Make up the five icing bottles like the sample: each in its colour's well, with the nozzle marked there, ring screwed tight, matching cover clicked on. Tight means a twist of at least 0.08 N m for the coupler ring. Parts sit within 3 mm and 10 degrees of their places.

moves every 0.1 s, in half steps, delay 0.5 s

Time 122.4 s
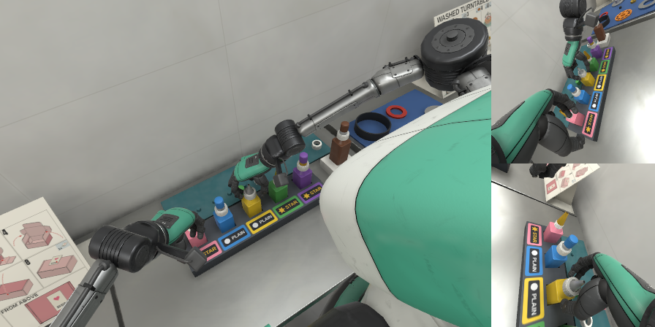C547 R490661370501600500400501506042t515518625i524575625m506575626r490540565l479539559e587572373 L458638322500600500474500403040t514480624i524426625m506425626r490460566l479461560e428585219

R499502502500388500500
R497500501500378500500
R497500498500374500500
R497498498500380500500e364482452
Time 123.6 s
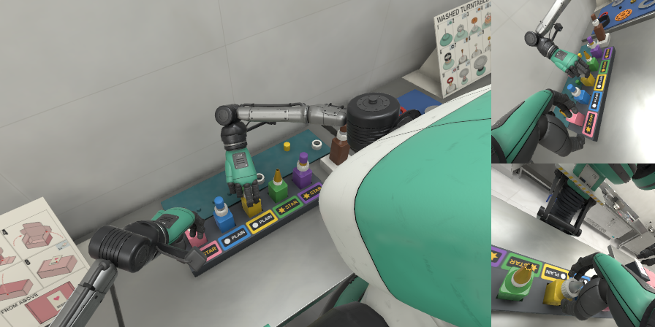C547 R489661370499600498524498403041t515519625i524574625m506575626r490540566l479539560e553598362 L458638322500600500474500403040t514480624i524426625m506425626r490460566l479461560e428585219

R503500502500592500500t501514497i499495499m500494498r500500497l501500497
R503500502500614500500t502517495i499492498m499492497e628502550
R503498502499626502500t502515496r500500497
R503498499499624502500t502516496i499491498m500491497r500500497l501500497
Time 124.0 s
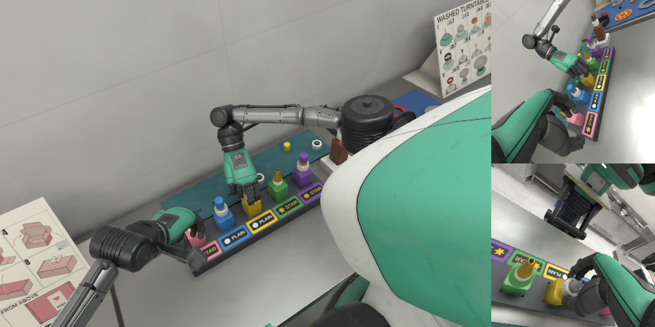C547 R489661371500600499527499404030t515524625i524569625m506569625r490540566l479539560e552598361 L458638322500600500474500403040t514480624i524426625m506425626r490460566l479461560e428585219

R501498498501616503500e603468517
R499498497501606503500r500500497e564422513
R499498497501590503500r500500497l500500498e530396508
R501498498499574502500
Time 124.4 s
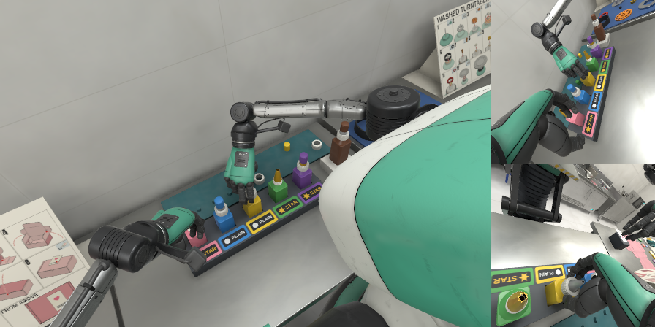C547 R489662371501600500470501404028t515526624i524569625m506569625r490540563l479539557e569599369 L458638322500600500474500403040t514480624i524426625m506425626r490460566l479461560e428585218

R503498499499564502500
R503498499500560500500r499501498l500501499
R501498498500562500500
R501500498500568500500
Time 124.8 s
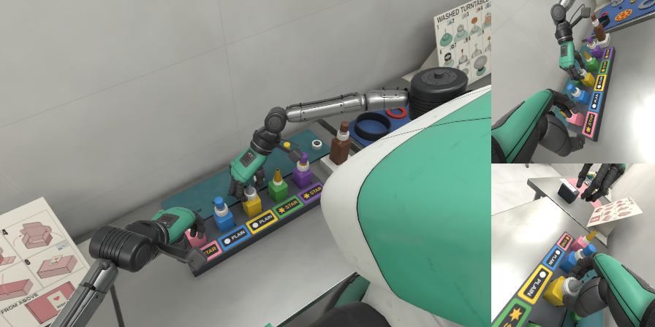C547 R489662371501600500410501456028t515526624i524569625m506568625r491540560l480539554e589592374 L458638322500600500474500403040t514480624i524426625m506425626r490460566l479461560e428585218

R498500499500572500500r500501499l500501499
R498498499500576500500
R498498499500594500500e457526499
R497500501501614498500r500502499l500501499
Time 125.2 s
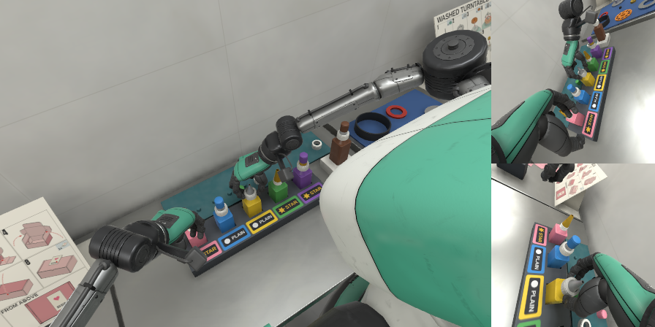C547 R490662371501600499400501503028t515526624i524569625m506568625r491540558l479539553e590576374 L458638322500600500474500403040t514480624i524426625m506425626r490460566l479461560e428585219

R498498499503624499500e407526486
R498498499501628498500
R498500499501628498500e398532469
R500500500499624497500
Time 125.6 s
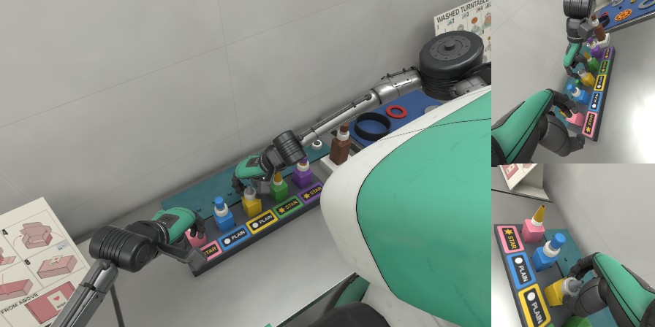C547 R490662370501600499413501550028t515526624i524569625m506568625r490541557l478541551e588578374 L458638322500600500474500403040t514480624i524426625m506425626r490460566l479461560e428585219

R501498498499604497500t504517495
R501500498499580497500
R503498499499548497500e467512481
Rt507517496i499494499m499490497
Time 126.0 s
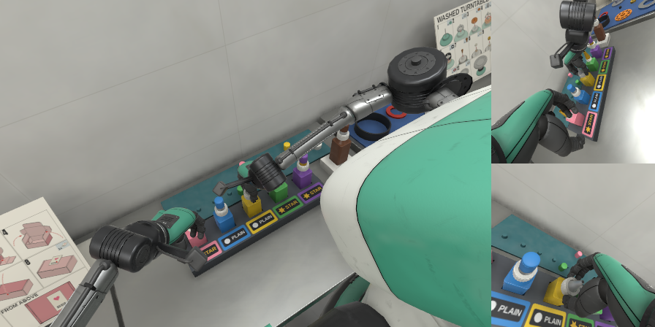C547 R489662370499600499478501598028t515526624i524569625m506568625r490543556l478542551e572584372 L458638322500600500474500403040t514480624i524426625m506425626r490460566l479461560e428585219

hold
hold
hold
Rt507516496
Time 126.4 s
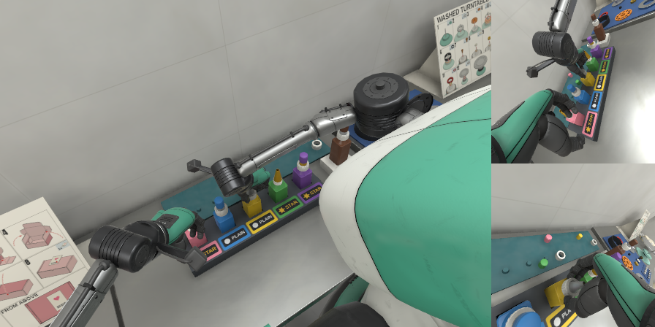C547 R489662370499600500549501587027t512526624i524567625m507569625r490543556l478542551e557591365 L458638322500600500474500403040t514480624i524426625m506425626r490460566l479461560e428585219

hold
Rt507514496i498494498m500492497
hold
Rt507514497
Rt507516496
Rt507517496i499493499m500492497
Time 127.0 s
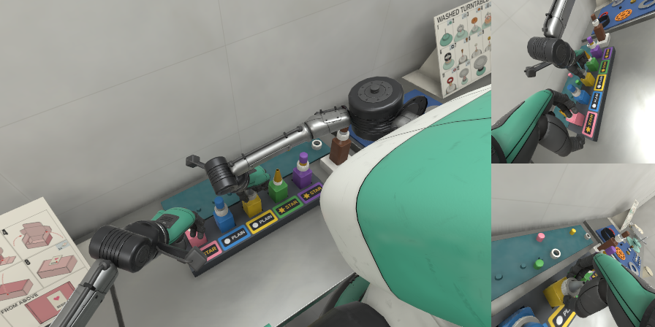C547 R489662370500600499556500583027t514526624i524568625m506568625r490543556l478542551e555591364 L458638322500600500474500403040t514480624i524426625m506425626r490460566l479461560e428585219

Rt503509498i499497499m500496498
R500498500500500500500t499500500i500499500m500499500
R500498500500490500500t500499500i500501500m500501500
R500498500500472500500t500498500i500502500m500501500
R502498501500446500500t501498500i500502500m500502500
R502498501500416500500t500498500i500503500m500503500e553470528
R503498499500410500500t500495500i500504500m500505500r500499504l500499503
R504500498500428500500i500504500
R501500498499456502500t500506500i499495500m500495500r500498510l501498509
Rt500506500i499495500m500495500l501498507
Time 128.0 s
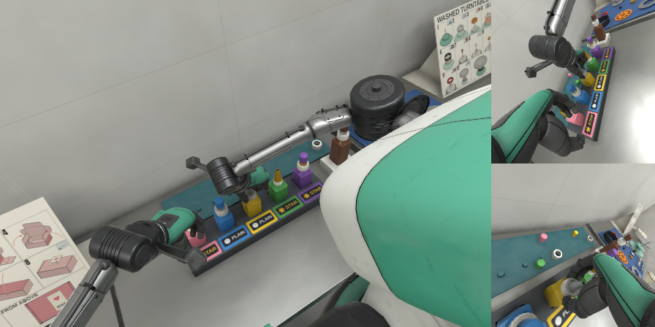C547 R489662370500600499548500588031t515523624i524569625m506570625r490543556l478542551e557590365 L458638322500600500474500403040t514480624i524426625m506425626r490460566l479461560e428585219

Rt500506500m500495500
Ri500499500m500499500
R500500500500510500500t501509498i500496499m500497499r500500498l500500499
R500500500500526500500t502515496i499493498m500494498r500500497l501500497e477502492
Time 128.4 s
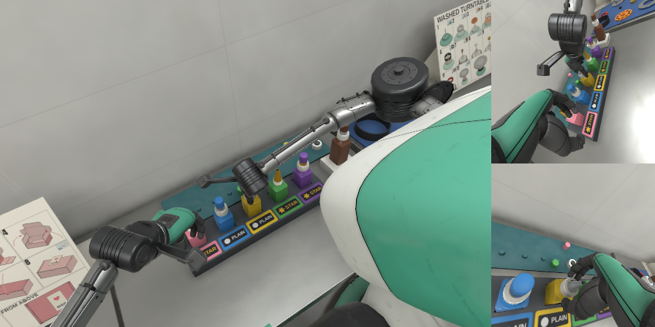C547 R490662370501600499495501600040t515519624i524573625m506574625r490542559l478541553e567585370 L458638322500600500474500403040t514480624i524426625m506425626r490460566l479461560e428585219

R500500500500554500500t502517495i499492498m500492497
R500500500500586500500t502517496i499491498m500492497r500500497l501501497
R498500499501592498500t504516496r500500497l501500497e435530469
R500500500501574498500t508515496m500492497
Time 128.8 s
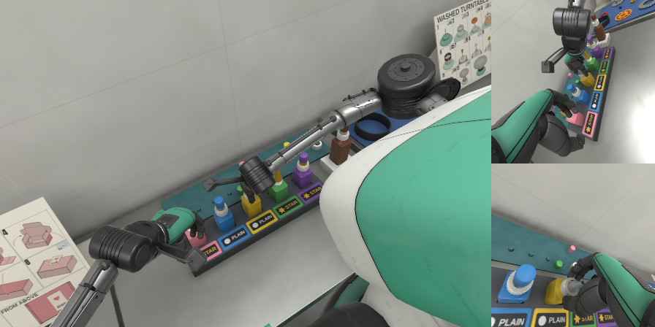C547 R489662370500600499487501599031t515524625i523570625m506570625r490541566l479539560e570585371 L458638322500600500474500403040t514480624i524426625m506425626r490460566l479461560e428585219

R499498502501544498500t510515496m499492498r500500497l500500498
R499498502500520500500t511515497i498491498m499494499l500500498
Rt513515497m499495499r499500497
Rm500496499r499501497l500501498
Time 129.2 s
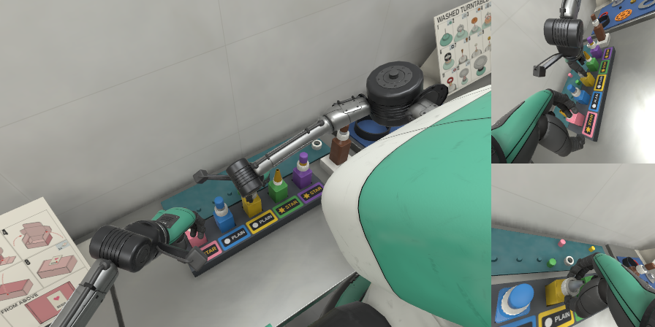C547 R489662370500600499523501597027t510527623i524568625m506569625r490540563l479539557e562588368 L458638322500600500474500403040t514480624i524426625m506425626r490460566l479461560e428585219

Rt514513497i498492498m500498499
Rt507507499i499496499m500499500r500501500
R498500503500498500500t497499500i500499500m500501500r500499502l500499501
R498502503500496500500t496498500i501500500m500503501 L499500502
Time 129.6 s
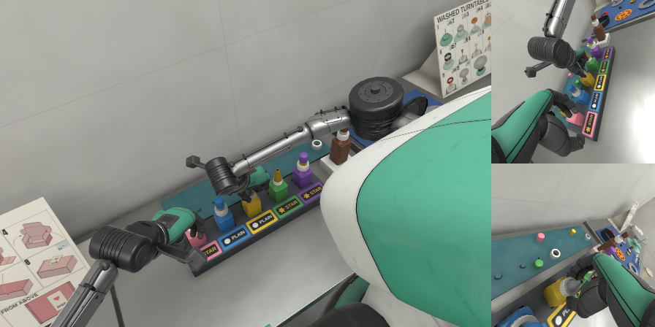C547 R489662370501600500556500583024t508528623i525568625m506566624r491540560l479539554e555591364 L458638322500600500474500403040t514480624i524426625m506425626r490460566l479461560e428585219

R499502502500496500500t497497500i500501500m500503501
R500488500500496500500t499497500i500502500m500503500
R500464500t500497500i500503500m500503500l501500500
R500440500t503491500i500508500m500509500r500500502l501500502 L506498510t501503500i500497500m500497499
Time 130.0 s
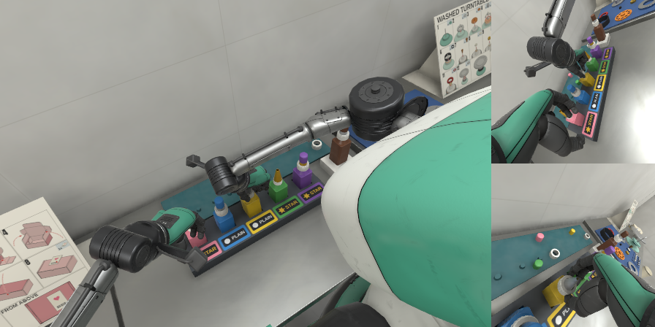C547 R489661370500600500556500583023t512529624i525569625m506564624r490541557l479540552e555591364 L458638322500600500474500403040t514480624i524426625m506425626r490460566l479461560e428585219

R500426500t505492501i499506500m500510501l500500503e509456505 L514496529
R511432513t505494501m500507501r500500502l500499503e510442506 L526500556500502500500
R530454533500502500500i499500500r500500502l500500502e527450513 L536504585500504500500
R551484559500506500500t502500500r500500502l501500502e550468522 L548510606500506500500t500501500
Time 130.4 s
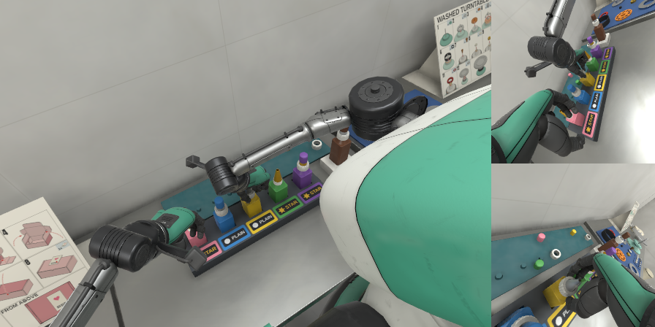C547 R489661370501600500554500584029t508525624i525571626m506567625r490540559l478539553e556591365 L458638323500600500474500403040t514480624i524426625m506425626r490460566l479461560e428585219

R571506582500508500500m501500500r500500502e562472524 L553514618500506500500
R583518596500510500500t501500500r500500502l500500502e576482525 L555518621
R590526600500510500500r500500502l500500502e577496523 L554522619502504501500
R591532598498510499500r500500502e574508519 L554528616502506501500e531502631
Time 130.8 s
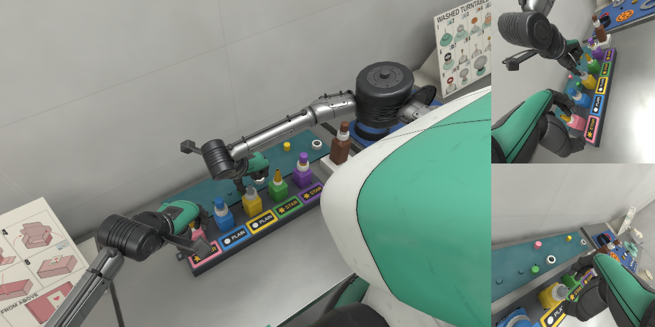C547 R490648371500600500554500584045t512517624i524578626m506577625r490540561l478539556e557583366 L460637328500600500474500404045t515483624i524423625m506423625r490460566l479461560e425584226

R588536596500510500500e568514514 L553534618503506499500e541510625
R587540598500510500500e563522511 L551538617503504499500e551518617
R587546598500510500500e558530508 L550546614503504499500e560528608
R585546597500510500500e548530504 L548556610503506502500e569536601
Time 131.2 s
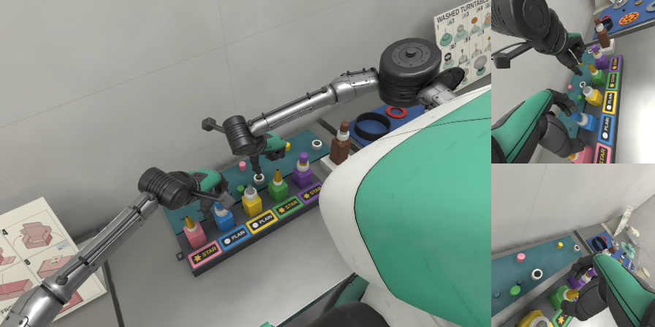C547 R503647386500600500558500581045t514517624i524577626m506577625r490540564l479539558e570577370 L470640351500600499470499405046t515484624i524423625m506422625r490460566l479461560e423582255

R584550594503510499500e538526501 L546566605e576544592
R582554591503508499500e527528501 L541580590502504501500e579554575
R576558585502508501500e516530500 L532588573e576560560
R562556570502508501500 L520588550e563556538
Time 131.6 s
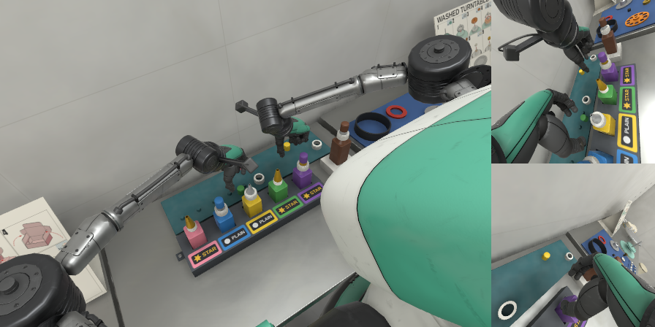C547 R521655406500600499564501577046t514516625i524577626m507577625r490540565l479539559e584579374 L481647375500600499466499406046t515484624i524423625m506422625r490460566l479461560e431583281

R541550544 L510574527504500500500e543546522
R519534523 L500548512
R505516507 L496522502
L498506499502500501500
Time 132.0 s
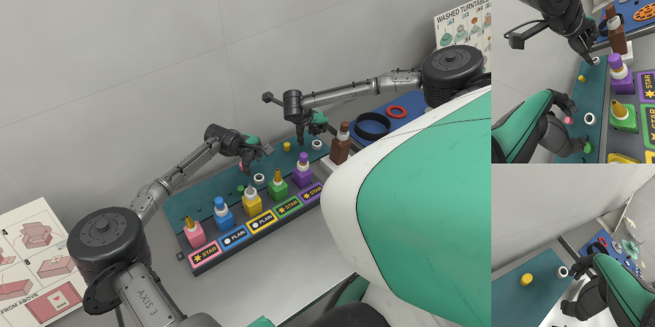C547 R538666426500600499569501573046t514516625i524577626m507577625r490540565l479539559e593585374 L490660396499600499463499407046t515484624i524423625m506422625r490460566l479461560e447592300

hold
hold
hold
hold
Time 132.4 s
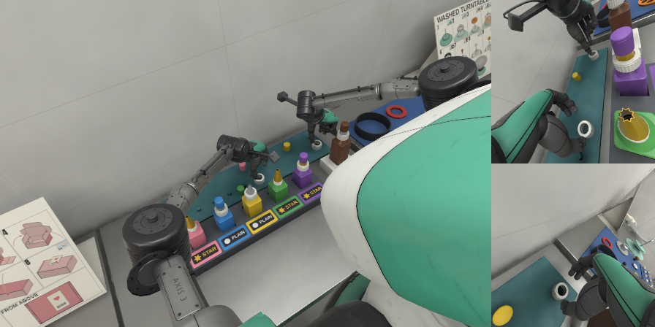C547 R548676437500600499571501570046t514516625i524577626m507577625r490540565l479539559e593591374 L493675403499600500462500408046t515484624i524423625m506422625r490460566l479461560e457602306

R498500499
hold
R498500499
hold
hold
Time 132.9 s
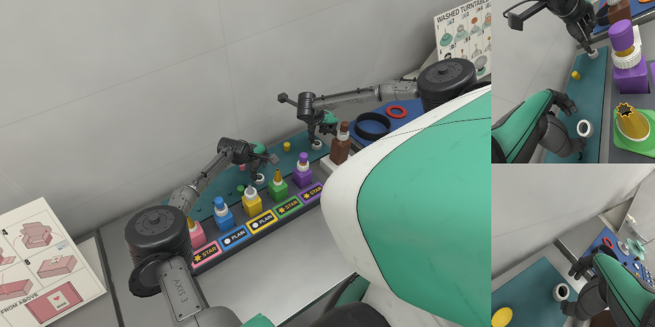C547 R548676437500600500571500570046t514516625i524577626m507577625r490540565l479539559e593591374 L493676403499600501462500408046t515484624i524423625m506422625r490460566l479461560e457602306

R501510498 L498510499
R502522497 L499522497
R502536497 L499536497
R501540498500502500500t501503500i500497500m500497500 L498542499t500497500i500502500m500502500
R500536500t501509500i500491500m500491500 L500536500t500491500i500508500m500508500
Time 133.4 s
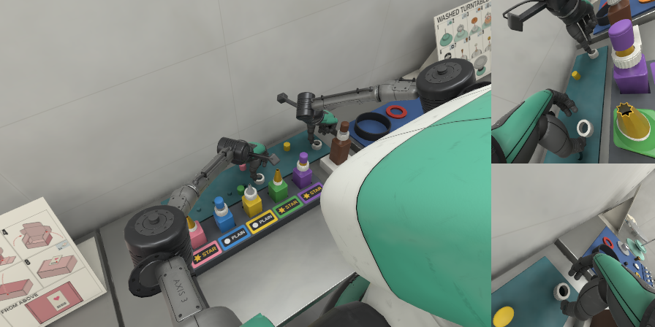C547 R547676437500600500571500570046t514516625i524577626m507577625r490540565l479539559e592591374 L493676403499600501462500408046t515484624i524423625m506422625r490460566l479461560e457602306

R500524500t501503500i500499500m500499500 L501526498t500496500i500505500m500505500
R500512500t500508499i500496499m500496499r500501499l500501499 L500512500t500495499m500502500r500500499l500500499
Rt500503500i500496500m500496500r500500501l500500501 Lt500499500i500501500m500501500r499500500l501500500
Rt500504500l500500501 Lt500497500i500504500m500504500r499500500
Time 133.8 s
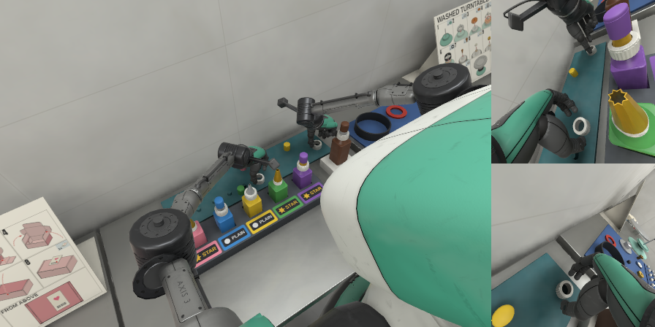C547 R548682436500600499571500570046t514516625i524577626m507577625r490540565l479539559e592593374 L492681403499600500462500408046t515484624i524423625m506422625r490460566l479461560e458604306

R501496498t500499500i500496500m500498500r500500501 L501496498t500497500r500500501
R501482498t500506499i499499499m500498499l500500499 L501476498t500496500i500504500m500504500
R499462497500496500500t501513497i499497499m499496498r500500497l501500497 L496452495500496500500i499501500m500501500r501500500
R493452492500478500500t502519495i499495498m499493497 L481426480500478500500t501490498i499504499m500503499r500500497l500500498e447456479
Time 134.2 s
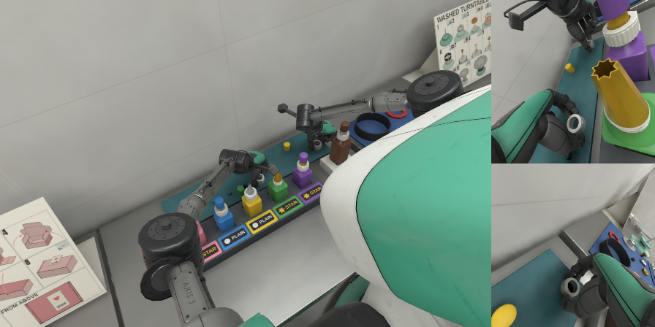C547 R548686436500600499572500570033t515524624i524571625m507572625r490540565l479539559e590597373 L492686403499600500462500408034t515477624i524429625m506427625r490460566l478461559e460608306

R486456480500458500500t501516495i499493498r500500497l501501497 L466412460500456500500t501483496i499507498m500506498l500500497e428438466
R482460471500438500500t501516496i499491498m500491497r500500497l501501497e558458499 L451410440498436499500i499508498r500500497l501500497e423430454
R476462466500426500500t501515496r500500497e563458495 L440416427498424499500t501483496i499510498m500509498r500500497l501499497e431436447
R473462462500416500500r500500497l500500498e569464489 L434422418498412499500m500509497r500500497e441450446
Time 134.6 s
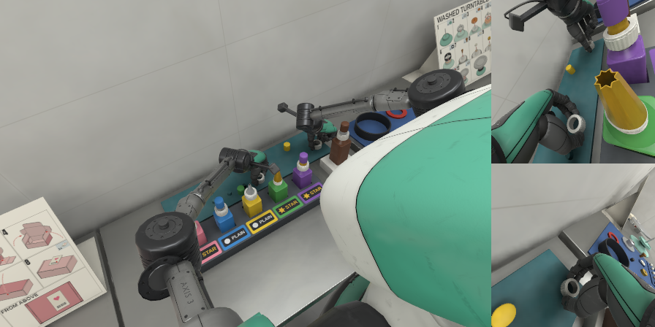C547 R548684436500600499572500570030t515524624i524569625m507569625r490540566l478539559e590596373 L492683403499600501462500407030t515476624i524431626m506431625r490460566l479461560e459607306

R473464459500412500500r500500497l500500498e571472485 L428424413499404502500r500500497l500500498e454460451
R471464458500408500500e568478481 L425430409497400501500r500500497l500500498e465468457
R470466460499408502500m500492498r500501497l500501498e562480480 L424436408497400501500t502485496i499508498m500507498l500500498e474472465
R470468460499408502500e550482480 L422446407497400501500t502486496i499507498m500506498r500499497l500499498e480476470
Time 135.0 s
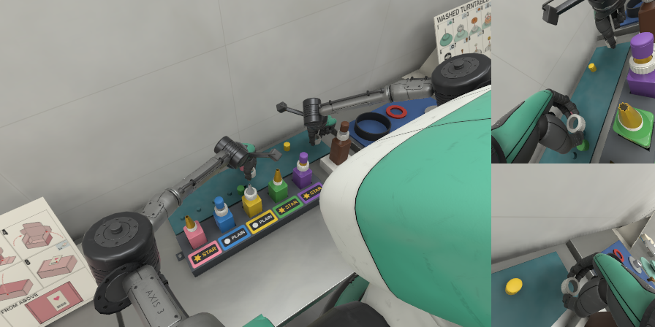C547 R545675432500600499545500589027t515527624i524569625m506569625r490540562l479540555e599589374 L485666394499600500495500400028t515474624i524432625m506431625r490460563l479461557e446596299

R473468459499408502500e544492484 L422452407497400501500t502487497l500499498e486482476
R472468461499410502500e533498487 L428466413496404500500e489490480
R472472464499414502500t500516496r499501499l500501499 L435480421496414500500r499499499l500499499
R475474467499418502500 L445496434496428500500t501486496
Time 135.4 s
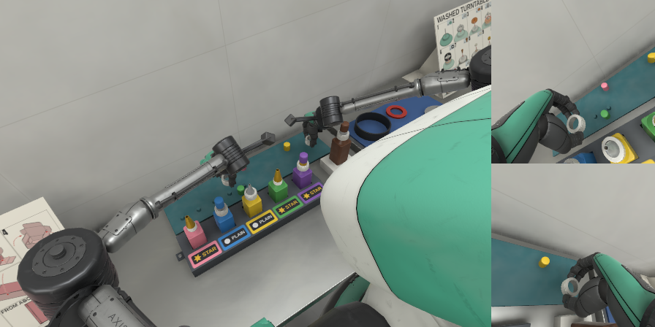C547 R539668424501600500484500599027t515527624i524569625m506569625r490540559l479540553e613583371 L471651376500600501558501418027t515474624i524432626m506432625r490460560l479460554e436587288

R474474469499422502500 L462514453496450500500
R475474467499422502500r500502499e494528503 L476528470496468500500t501485496r500499499e498504499
R472476464497416501500 L487524486497484501500t502484496i498508498m500507497e501498503
R472476461497410501500 L496510495t502483496m500508497r500498499
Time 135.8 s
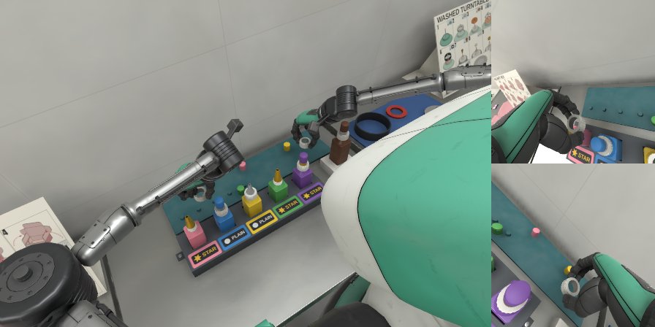C547 R533662415501600500428501569027t515527624i524569625m506569625r490541557l479541552e622580368 L456642358500600502596500473028t515475624i524432625m506432625r490459557l479459552e432583282

R468472459497408501500 Li499509498
R468472459497408501500 Li499509498
R468474456497406501500e426508520
R469478457498406499500e416502519
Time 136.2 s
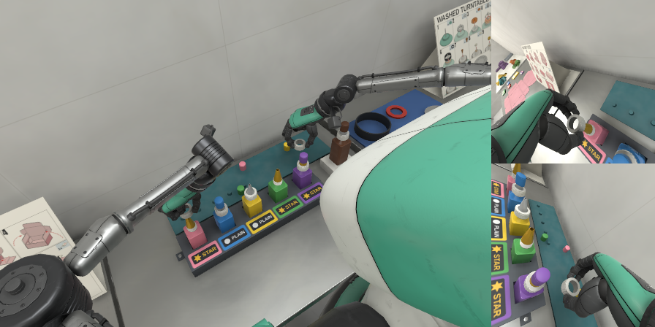C547 R528657408501600500402501520027t514527624i524568625m506569625r490542556l478542551e622582368 L449646349500600501600500505028t515474624i524432625m506432625r490458556l478459551e430585279

R468478459498406499500e406500515
R469480457498408499500t503516496e402502511
R468480456498408499500e399500504 Lt502485496i499508498m500507498
R469482457498408499500e398496497
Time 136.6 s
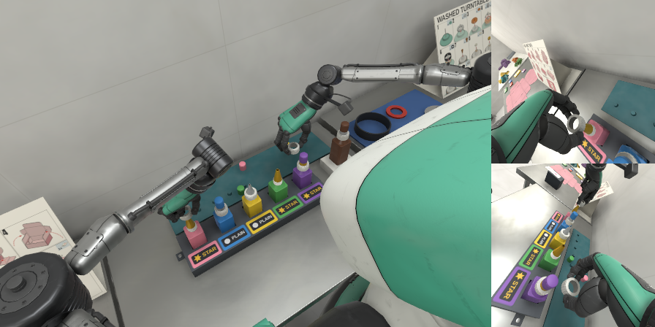C547 R522651400500600500410500457027t514527624i524568625m506569625r490543556l478542551e614587371 L449646349500600501600500506027t515474624i524432625m506432625r490457556l478459551e430585279

R470488460499410497500e399490491
R472494464499416497500e407488486
R478504469499434497500
R485512478499454497500
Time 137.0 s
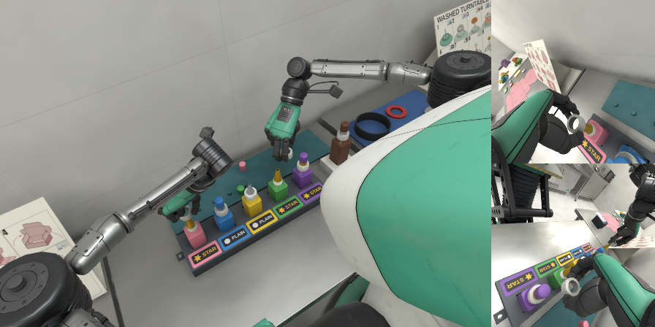C547 R516647392500600500455500411027t515526624i524568625m506569625r490543556l478542551e596587374 L448646349500600500600500506027t515474624i524432625m506432625r490457556l478459551e430585279

R494510487500476500500
R499504495500490500500
hold
R500500500
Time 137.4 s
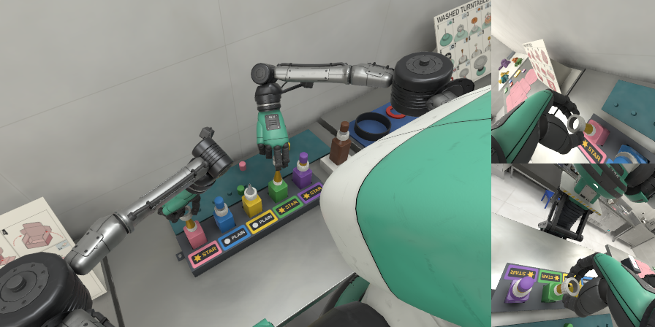C547 R510645384500600500515500401027t515526624i524568625m506569625r490543556l478542551e577585373 L448646349500600500600500506028t515474624i524432625m506432625r490457556l478459551e430585279

hold
R500504500 L500504500497500501500
R501512498498500499500t500516496m500492497 L501512498496500502500
R501526498 L501526498
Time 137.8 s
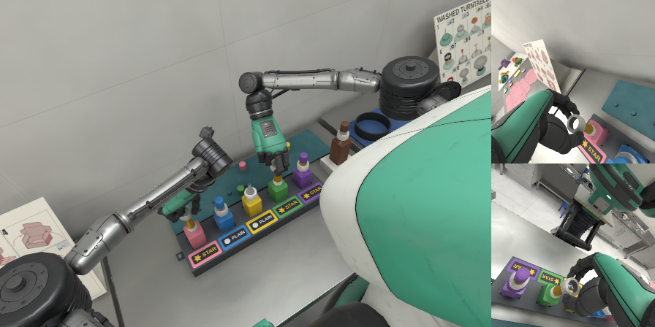C547 R508647382500600500530500405027t515526624i524568625m506569625r490543556l478542551e571586371 L449646349500600500600500506028t515474624i524432625m506432625r490457556l478459551e430585279

R500538500 L501538498
R500544500 L500544500
R500544500 L500542500
R500536500 L500534500
R501524498502504501500e500504500 L501524498500502500500
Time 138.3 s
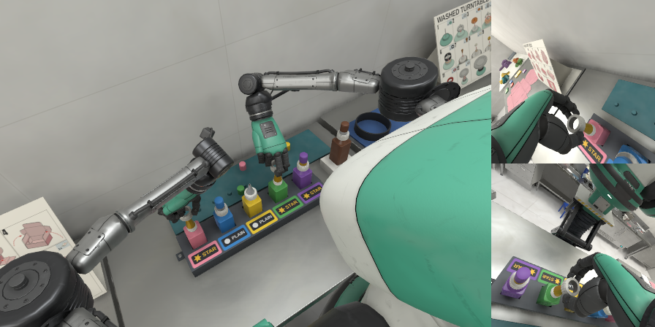C547 R508648382501600499530499405027t515526624i524568625m506569625r490543556l478542551e570587371 L449647349499600499600501506028t515474624i524432625m506432625r490457556l478459551e431585280

R501512498502526501500e519498506 L501514498500524500500
R503504499500552500500e546500512 L501504498500552500500
R502504501500586500500 L499502497501586498500e469478434
R502504501500610500500 L498502499499610497500
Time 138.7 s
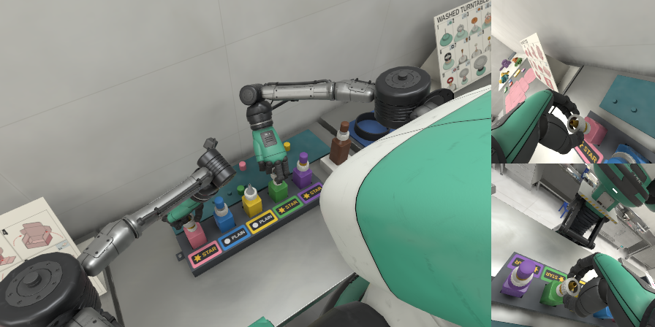C547 R509656382501600499530498405027t514526624i524568625m506569625r490543556l478542551e569591370 L448656349499600499600502506028t515474624i524432625m506432625r490457556l478459551e431589281

R502502501500624500500t503516495e627492512 L499502497499624497500e468482392
R503502499499626502500 L499502497499626497500
R501502498499616502500e606476496 L499502497501616498500
R501502498499604502500 L499502497501602498500e493484436
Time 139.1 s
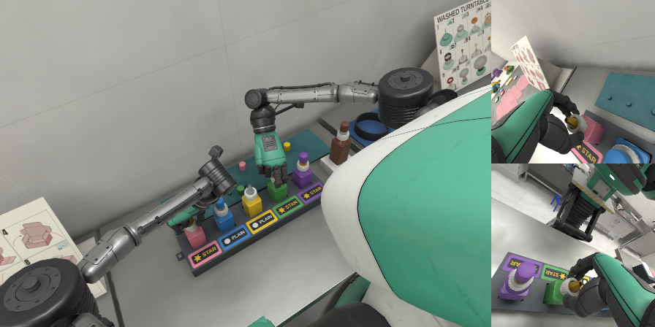C547 R509659382501600499513499401027t514526624i524568625m506569625r490543556l478542551e572592371 L449659349498600499599502489027t516474624i524432625m506432625r490457556l478459551e430589278

R500502500499592502500 L499502497499592497500
R500502500500578500500e534450492 L498502499499578497500
R500502500500568500500 L498502499502566497500
R500502500500562500500 L498502499501560498500
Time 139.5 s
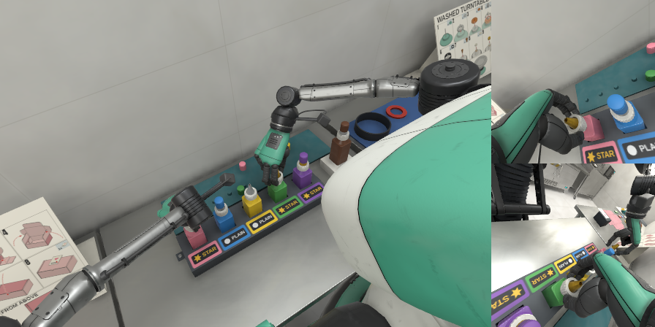C547 R509659382501600500437501422027t514526624i524568625m506569625r490543556l478542551e595590374 L448659348499600498560499420027t516475624i524432625m506432625r490457556l478459551e423585258

R501502498500560500500 L497502501501560498500
R501502498500560500500e504486498 L499502502499562497500
R501502498501562498500 L499502502499562497500
R500502500501564498500 L500502500498562499500
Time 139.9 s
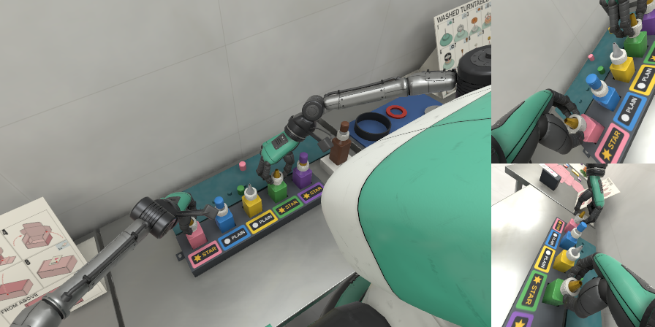C547 R509660382501600499403501477027t515526624i524568625m506569625r490543556l478542551e608583372 L448659348498600498499498400027t516474624i524432625m506432625r490457556l478459551e422582249

R500502500501568498500 L500502500500566500500t501484496i498509498
R500502500500586500500e473518507 L500502500498586499500
R500502500500606500500 L499502502498608499500
R497502501501620498500e414516513 L499502502498620499500
